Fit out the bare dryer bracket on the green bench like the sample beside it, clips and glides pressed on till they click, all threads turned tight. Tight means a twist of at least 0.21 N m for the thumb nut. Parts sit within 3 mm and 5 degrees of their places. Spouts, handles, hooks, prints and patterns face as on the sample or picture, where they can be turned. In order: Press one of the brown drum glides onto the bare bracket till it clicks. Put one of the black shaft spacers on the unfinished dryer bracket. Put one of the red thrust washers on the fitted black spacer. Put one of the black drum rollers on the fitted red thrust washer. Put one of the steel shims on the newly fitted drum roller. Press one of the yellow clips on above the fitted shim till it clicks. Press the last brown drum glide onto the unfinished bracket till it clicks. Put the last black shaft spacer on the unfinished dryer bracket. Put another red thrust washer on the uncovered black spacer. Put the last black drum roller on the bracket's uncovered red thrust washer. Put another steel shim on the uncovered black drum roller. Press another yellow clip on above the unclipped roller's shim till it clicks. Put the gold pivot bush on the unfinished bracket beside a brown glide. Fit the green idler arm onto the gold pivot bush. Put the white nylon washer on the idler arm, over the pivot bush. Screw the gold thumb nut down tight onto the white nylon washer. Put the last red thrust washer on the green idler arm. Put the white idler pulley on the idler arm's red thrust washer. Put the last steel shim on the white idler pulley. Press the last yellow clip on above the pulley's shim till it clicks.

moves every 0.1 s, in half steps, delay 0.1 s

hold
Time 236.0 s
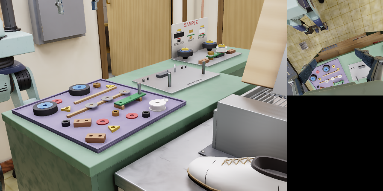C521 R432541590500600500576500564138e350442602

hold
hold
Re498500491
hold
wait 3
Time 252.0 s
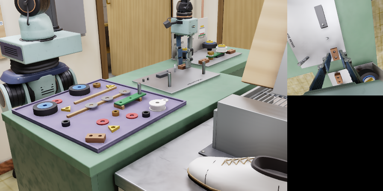C521 R537596592500600500432500573035e462481585

R490424469500514500500
R480434442500522500500
R469462416500526500500
R467486401500528500500
R466498394501528502500
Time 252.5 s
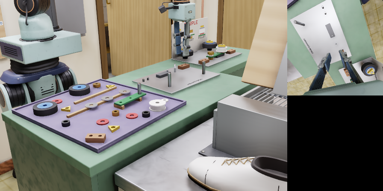C521 R533581577501600500445500584035e455472581

R464500395501526502500
R464500395500526500500
R465500397500528500500
R464500395500528500500
R466500399500526500500
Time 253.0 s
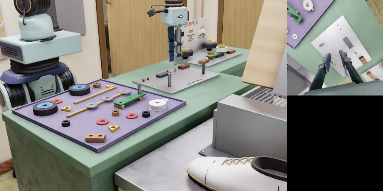C521 R523581548501600501469499595035e449469570

R465500397498526501500
R465500397498526501500
R464500395500528500500
R465500397500528500500
R467500396500528500500
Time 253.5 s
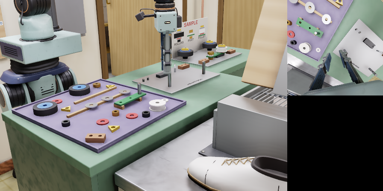C521 R514581520501600501494499600035e445470559

R467502396499526498500
R464502395497526499500
R463500398498528501500
R467500396500528500500
R466506399500526500500
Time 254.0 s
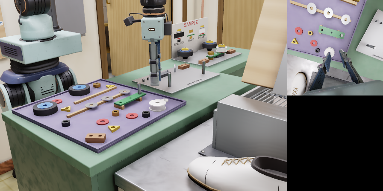C521 R504581492501600500520499598035e443477547

R469520411500526500500
R477534432499526498500
R488544458497520499500
R494538483498512501500
R500520496498506501500
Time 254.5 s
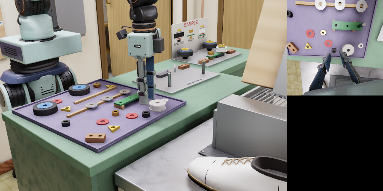C521 R498589473501600501541499591035e442489536

hold
hold
R497506502
R492516502
R494532501
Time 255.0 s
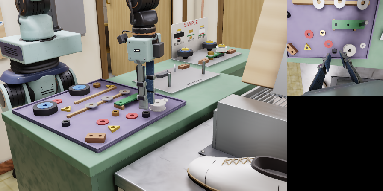C521 R497591473500600500542500591035e443490535

R497544499
R500534500
R502514499
hold
hold
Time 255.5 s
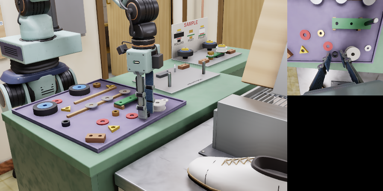C521 R497598473500600500542500591035e443493534

R500500500500500500482
hold
hold
hold
hold
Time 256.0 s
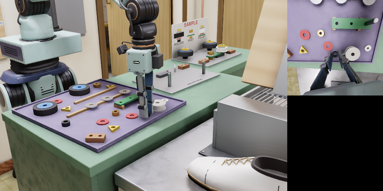C521 R497598473500600500542500591023e443493534

R500500500500500500493
R500500500500500500504
hold
hold
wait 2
R500478500
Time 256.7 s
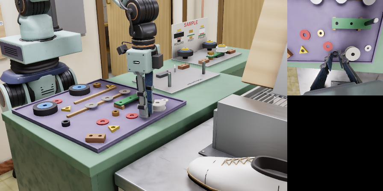C521 R497598473500600500542500591022e443493534

R502454503
R510430517
R522420536500502500500
R536436562
R548464581
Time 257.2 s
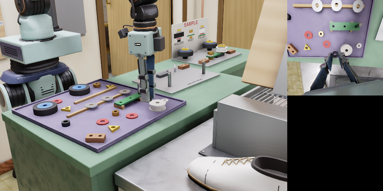C521 R499585477501600500543500590022e442485538

R556488590
R558498594
R557500596502502499500
R558498594
R558500594
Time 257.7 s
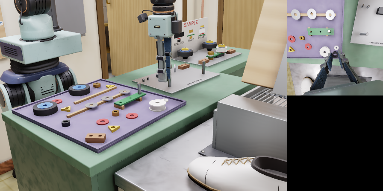C521 R513580501500600500543500590022e448479551

R557502596
R557500596
R558500594500502500500e530508549
R557500592e530512549
R558500594
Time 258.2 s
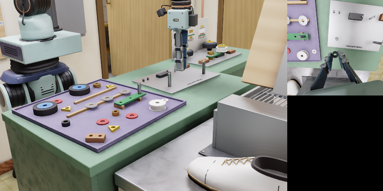C521 R529580527501600500544500590022e455479564

R557500592
R557500592
R558500594502502499500
R555500593
R549504583
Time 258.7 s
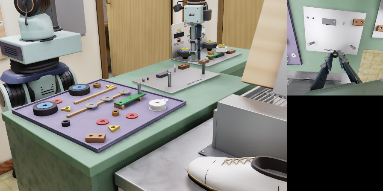C521 R545580553500600500545500589022e463485576

R543510570
R527518544
R514522522
R507514507
hold
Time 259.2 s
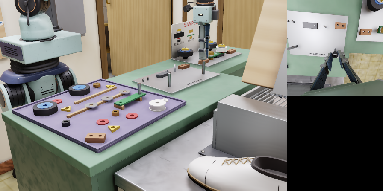C521 R554583568500600500546500589022e469494583

R500500500
hold
hold
R500504500
R499508498
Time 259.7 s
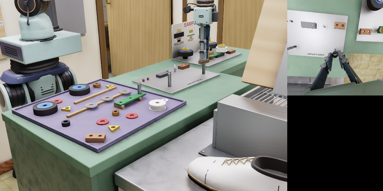C521 R554584569501600501545499589022e469494583

R499512498500502500500
R500512500
hold
R500502500
hold
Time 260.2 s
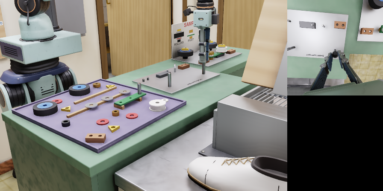C521 R554586569501600501546499589022e470495583

hold
R500520500
R500542500
R500554500
R502548499
R500532500
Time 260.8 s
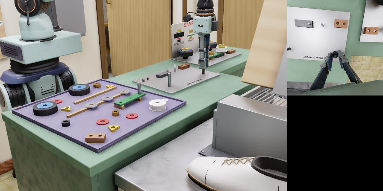C521 R554594568500600501546499589022e471498582

R500518500
hold
hold
hold
R500502500500500500510
hold
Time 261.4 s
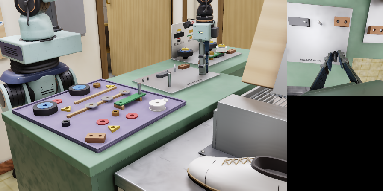C521 R554598568501600501546499589022e471500582

hold
hold
R500484500
R500458500
R497434495
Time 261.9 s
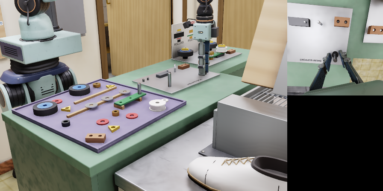C521 R554597568501600501546499589033e471500582

R488420484
R471434461498500501513
R454464432
R441488416
R438498414501502502500
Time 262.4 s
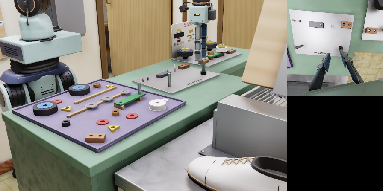C521 R548581560501600499546500589045e465487579

R439500416
R439500413500502500500
R439500413
R437500412
R438500414
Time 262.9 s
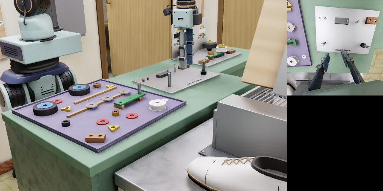C521 R531581536501600500547499588046e456477568

R438500414
R439500416500502500500
R438500414
R440498415
R440500415
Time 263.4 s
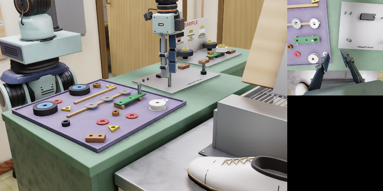C521 R514581513502600500548499588046e447474557

R439500416498502501500
R439502416
R439502416
R438502414501502502500
R444510420e486522462
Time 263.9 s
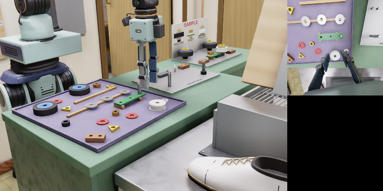C521 R498581489501600500549499587046e440475546

R452528429
R463540448
R480544472
R495534491
R500516500497502499500
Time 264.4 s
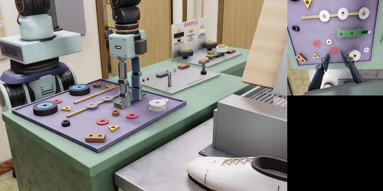C521 R486589473501600501550499587046e438482536

R500504500
hold
hold
R500518500
R500536500
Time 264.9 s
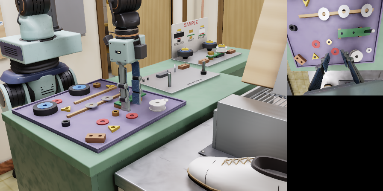C521 R486591473501600500550500586046e438483536

R500538500
R500526500
R501514502
R501508502
R500504500
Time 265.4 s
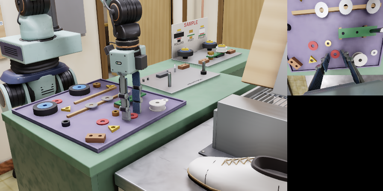C521 R486598473501600500550500586046e439486535

R500504500500500500483
hold
hold
hold
hold
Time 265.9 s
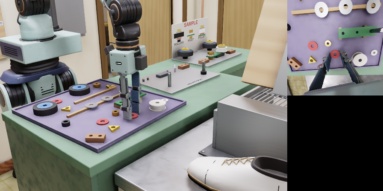C521 R486598473501600500550499586034e439486535

hold
R500504500500500500493
R500504500500500500504
hold
hold
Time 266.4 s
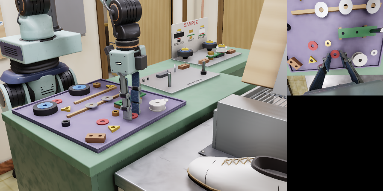C521 R486598473501600500550499586034e439486535

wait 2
R500484500
R501460502
R508430514
R520418528
R537432552
R551462572501502502500
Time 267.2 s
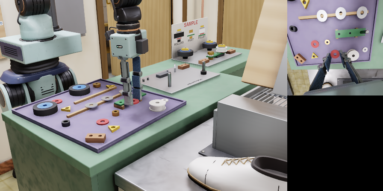C521 R488585476502600500550500586034e438479539

R560484583
R561494584
R561500584
R561500584502502499500
R561500584
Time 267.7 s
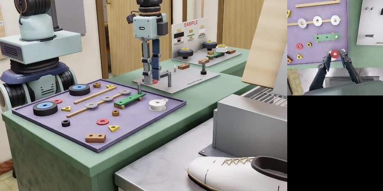C521 R504580498501600500551500586034e443474551

R561500587
R560502585
R561500584500502500500
R562500586
R562500586
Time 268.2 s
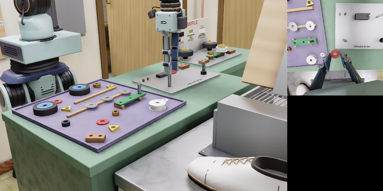C521 R520580521500600500552500585034e451474562

R561500584
R562500586502502499500
R561500584
R560502585
R560500585
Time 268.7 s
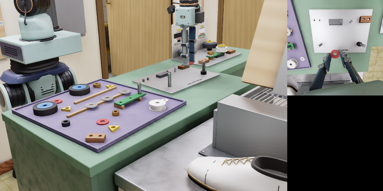C521 R537580545500600500553499585034e459480572

R560500583499502498500
R555504574
R545510562
R530518540
R515522521
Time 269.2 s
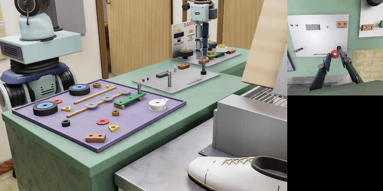C521 R552581566500600500554500584034e468491582

R506514506
R501504502
hold
hold
hold
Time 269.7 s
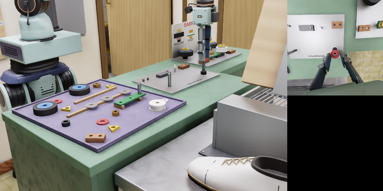C521 R554584569501600500554499584034e469494583

R500504500
R500508500
R500512500
R500510500
R499506498
